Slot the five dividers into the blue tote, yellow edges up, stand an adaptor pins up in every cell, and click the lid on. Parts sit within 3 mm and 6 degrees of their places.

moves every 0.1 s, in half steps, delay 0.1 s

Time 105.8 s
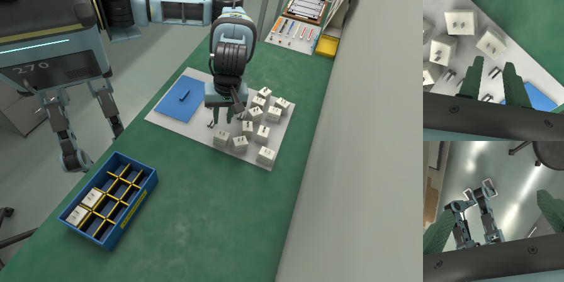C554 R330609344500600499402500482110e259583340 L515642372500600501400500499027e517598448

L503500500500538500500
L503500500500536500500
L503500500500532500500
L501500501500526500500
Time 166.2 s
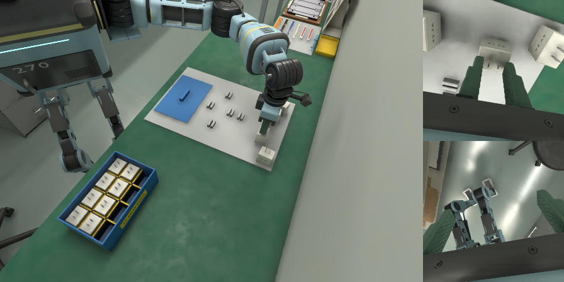C554 R330609344500600499402500482110e259583340 L550655377500600501463501407027e517601446

hold
hold
L500500500500500500473
hold
hold
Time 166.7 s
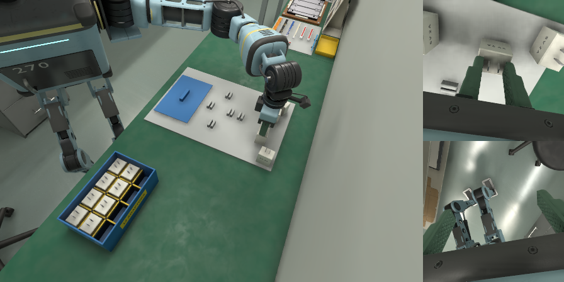C554 R330609344500600499402500482110e259583340 L550657377500600501463501407025e517602446

hold
hold
hold
L500478500
L499450501
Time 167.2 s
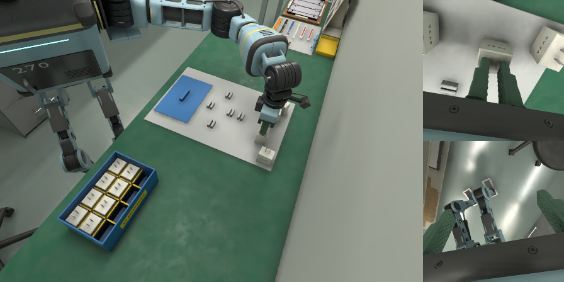C554 R330609344500600499402500482110e259583340 L550656377500600501463501407013e517602446

L499420501
L494404497
L472412480
L447432459e498472472
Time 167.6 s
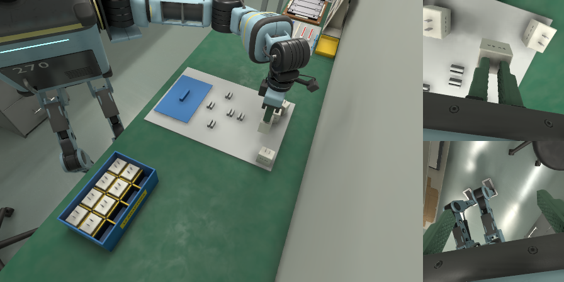C554 R330609344500600499402500482110e259583340 L549639376500600500463500407013e517598446

L426460443500502500500
L417482436
L411498433
L410504432501502501500
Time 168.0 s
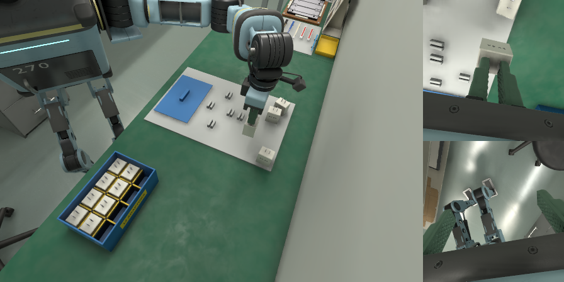C554 R330609344500600499402500482110e259583340 L532631364501600500462501407013e516594438

L411506433
L410506432500502500500
L411504433e481494440
L411504433499502501500
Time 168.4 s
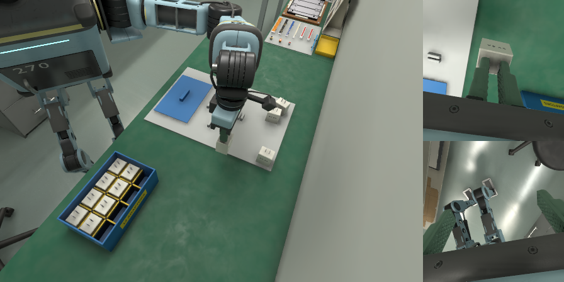C554 R330609344500600499402500482110e259583340 L513633349501600501461501408013e513594426

L411504433
L411504433500502500500
L411506433500502500500
L411506433
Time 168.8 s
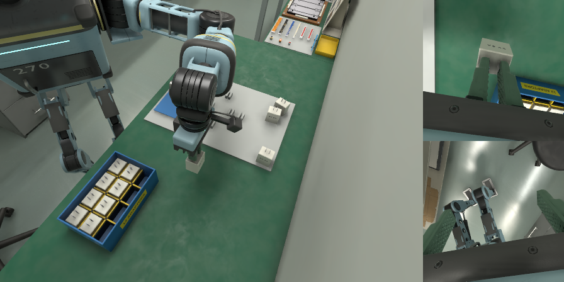C554 R330609344500600499402500482110e259583339 L494633334500600501460501408013e507594411

L411504433
L411504433500502500500
L410506432
L410506432
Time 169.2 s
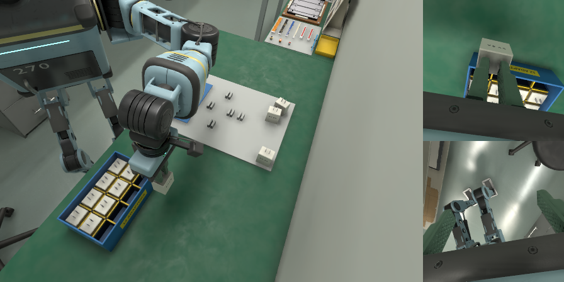C554 R330609344500600499402500482110e259583339 L474635320500600501459501409013e496593394

L411504433497502500500
L414504433
L415504435500502500500
L421504440
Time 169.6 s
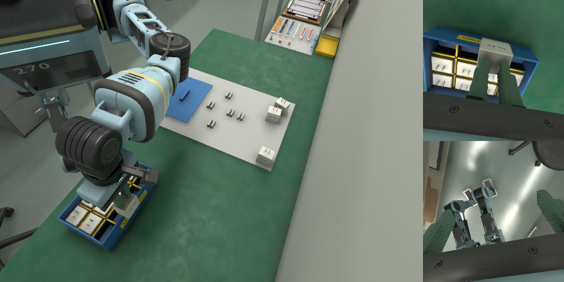C554 R330609344500600499402499482110e259583339 L455636305500600501458501409013e479593379

L436504453
L458502468
L481500485
L494500494
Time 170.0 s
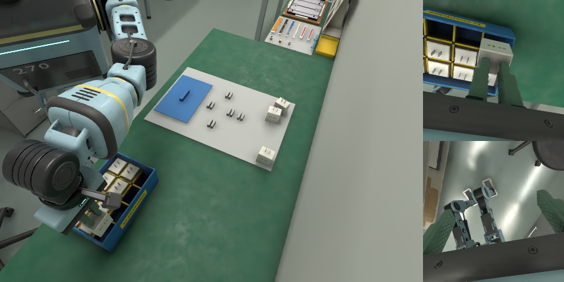C554 R330609344500600499402500482110e259583339 L443637296500600501458501409013e461592370

hold
hold
L501516501499502499500
L503532503497502500500
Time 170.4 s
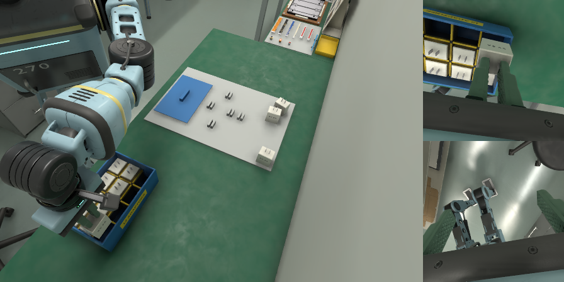C554 R330609344500600499402500482110e259583339 L442637296500600500457500410013e459592370

L501544501
L503548500
L500548500
L500546500
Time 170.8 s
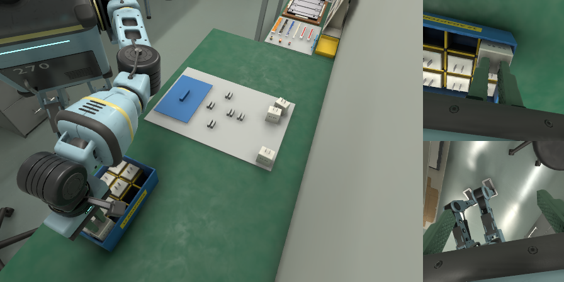C554 R330609344500600499402500482110e259583339 L443647296500600499457500410013e462596371

L500542500
L500540500
L500530500
L500518500
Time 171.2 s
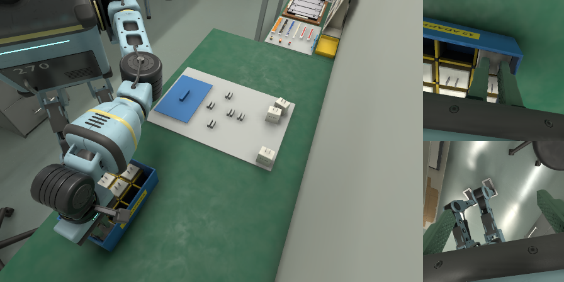C554 R330609344500600499402500482110e259583339 L443656296500600499457500410013e463601371

L500508500
hold
hold
L500502500500500500510
L500502500500500500507
